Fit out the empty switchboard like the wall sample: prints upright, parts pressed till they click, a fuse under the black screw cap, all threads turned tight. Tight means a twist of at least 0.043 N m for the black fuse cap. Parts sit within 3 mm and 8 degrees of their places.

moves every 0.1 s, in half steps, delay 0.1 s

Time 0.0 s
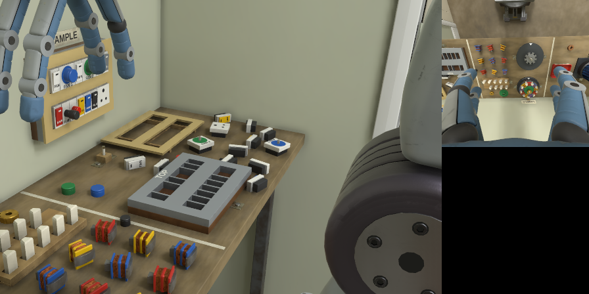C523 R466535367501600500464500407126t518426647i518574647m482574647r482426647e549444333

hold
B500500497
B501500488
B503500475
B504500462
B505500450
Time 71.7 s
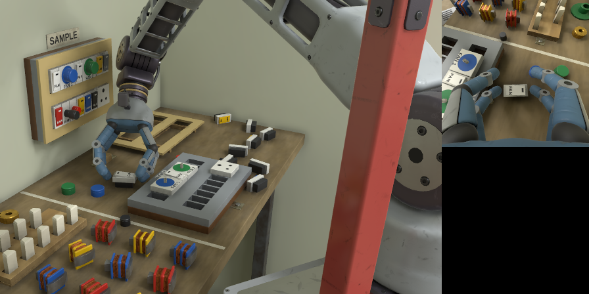C523 R459611469498579438400500503052t518466647i518534647m482534646r482466646e506502451

R500500494534500500500t500505500i500495500m500495500r500505500
R500500500512500499500t500505500i500495500m500495500r500505500
Ri500495500m500500501r500500501
R498496500t500506499i500491498m500490498r500510498
R500484498t500517493i500475490m500473490r500528490
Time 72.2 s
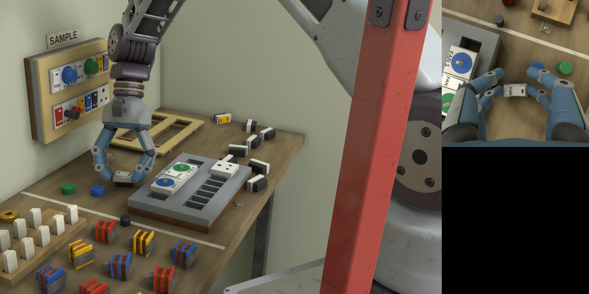C523 R459611469499592461400500503036t518474647i518527647m482529647r482470647e506489442

R505466492500502500500t500526488i500463481m500459480r500541480
R520448474500510500500t500495502i500507503m500496500r500504500
R537440455498520502500
R555448432498532502500m500495500r500505500
R564466419498536500500
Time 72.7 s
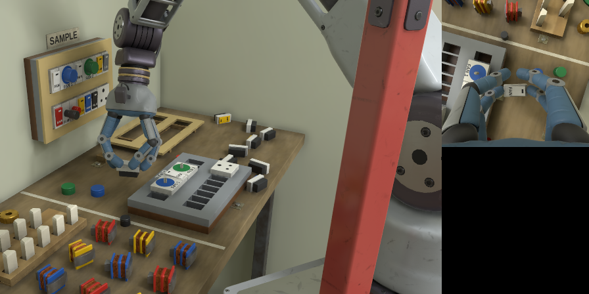C523 R463602464496592461401499510018t518481645i518515644m482529647r482471647e512480437

R562488419498536498500m500493499r500508499
R552508436498530498500m500492499
R531516462498518498500m500491499r500509499
R513514485m500490499r500510499
R502510498m500490498r500510498
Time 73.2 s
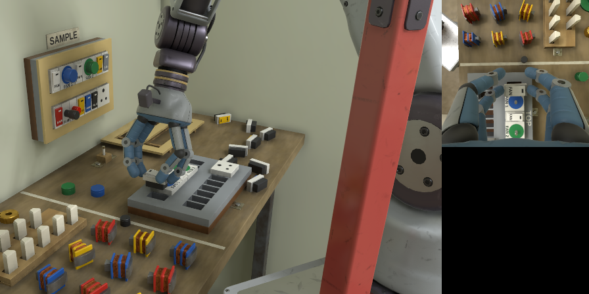C523 R476599447485592463407500537032t518476647i518524647m482528648r482471648e522466427

Rm500489498r500511498
Rm500488497r500512497
hold
R500502500m500487497r500513496
R498512502m500487496r500514496
R498518504500500502500m500486496
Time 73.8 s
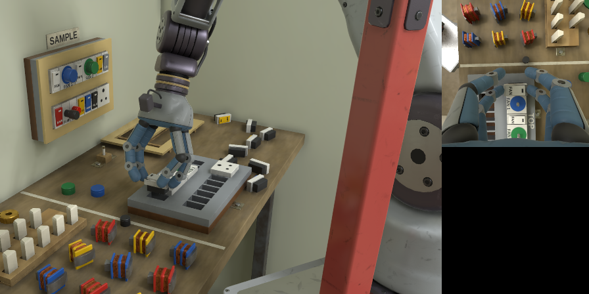C523 R476601447485591462407500537032t518476647i518524647m482528648r482472648e522467428

R498516502m500485496r500515496
R500510500m500485496r500515495
R500508500m500484495r500516495
R500508500m500483495
R500508500m500483495r500517495
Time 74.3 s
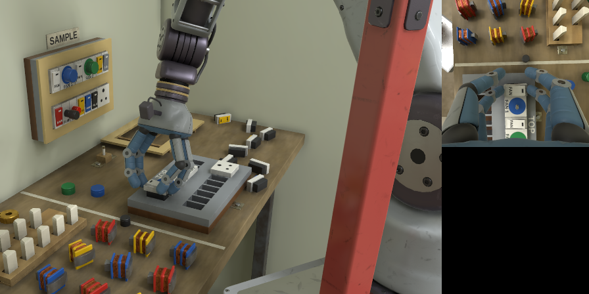C523 R476604447485591462407500537032t518476647i518524647m482528647r482472647e520469430

R500508500m500483495r500518495
Rm500482495
Rr500519494
Rr500520494
Rm500481494
Rr500521494
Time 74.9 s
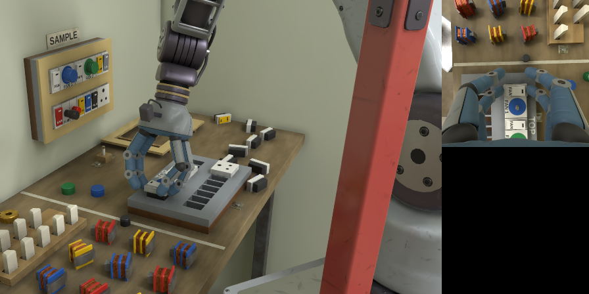C523 R476605447485591462407500537032t518476647i518524647m482527647r482472647e520469430

R500500500m500480494r500522494
R500500502502500500500
Rm500479494r500523493
R500502502504500498500
R500504500506498498500m500478494r500524493
R498504498508498497500r500525493
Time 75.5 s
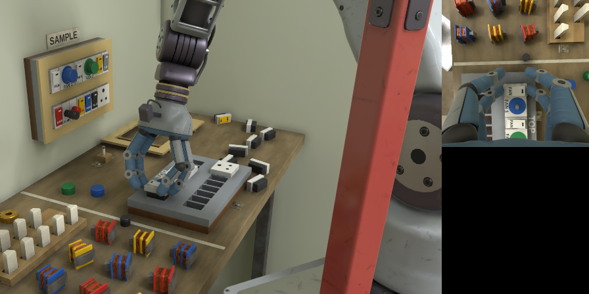C523 R476605447486592464407500537032t518476647i518524647m482527647r482472647e520469430

R498506498508500497500m500477493r500525492
R500506498506500498500r500526492
Rm500476493r500527492
hold
Rr500528492
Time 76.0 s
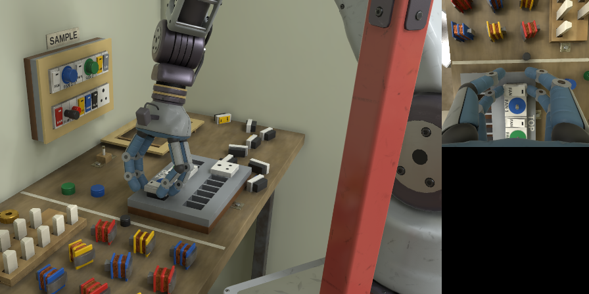C523 R476605447487594469407500536032t518476647i518524647m482527647r482472647e520468428

Rm500475492r500528491
R498502500m500474492r500529491
R498494500500498500500
R500490500r500530490
R500492498m500473491
R500500498m500472491r500530489
R500504498r500530489
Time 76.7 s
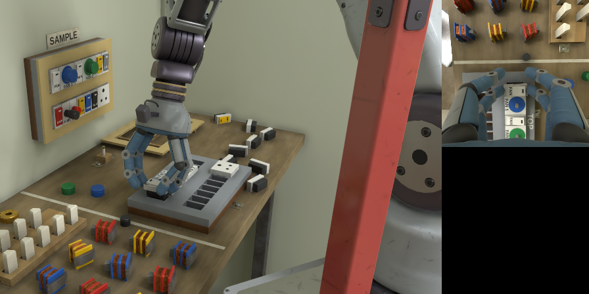C523 R476604447488594469407500536032t518476647i518524647m482528647r482473647e520467427

R500506500m500471490r500531489
R500506500m500470490
R500508500m500470489r500531488
Rr500532488
Rm500469489
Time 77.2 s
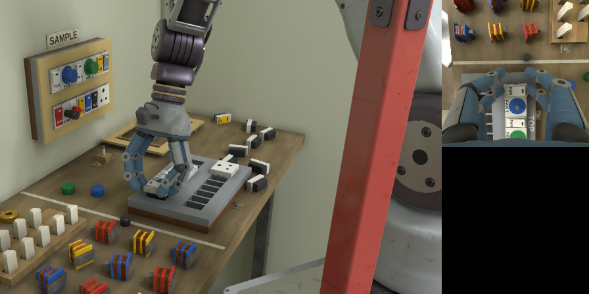C523 R476605446488594469407500536032t518476647i518524647m482528647r482473647e520468427

hold
Rm500468488r500533487
hold
R500508500
R498510500m500467487r500534486
R498512500
R500514500m500466487
Rr500535486
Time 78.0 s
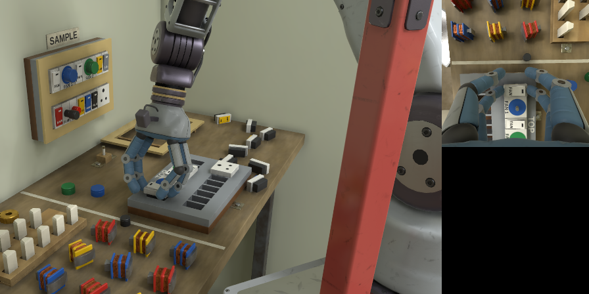C523 R476606446488594469407500536032t518476647i518524647m482527647r482473647e519468427

R500506500m500466486r500535485
R500502500498498500500m500465486r500536485
R500498502
Rm500464485r500536484
Rr500537484
hold
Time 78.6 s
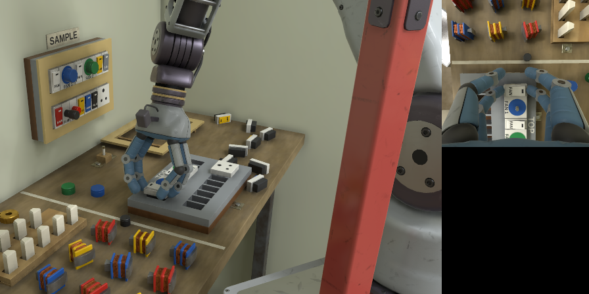C523 R476606446488594468406500535032t518476647i518524647m482527647r482473647e519468428

Rm500463485
Rt500497500i500503500m500465485r500536484
R500502500t500494500i500506500m500469486r500532485
Rt500491500i500509500m500472488r500528487
Rt500489500i500511500m500477490r500524489
Rm500479491r500521491
Rm500481492r500520492
